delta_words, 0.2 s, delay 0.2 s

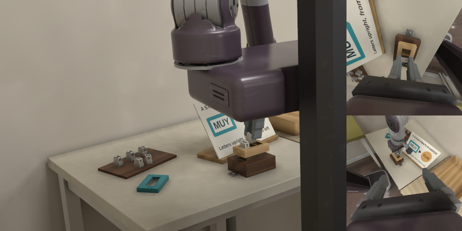R 418 262 1470, -72 68 11, -8 -24 97, 94. L 174 477 1453, -14 99 -1, 53 7 -84, 19. Base. Camera 578, -2 27 96, 100 8 0

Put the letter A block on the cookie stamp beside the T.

R right 0 tipaway 0 L right 1 down 9 near 1 tipaway 0 close 19
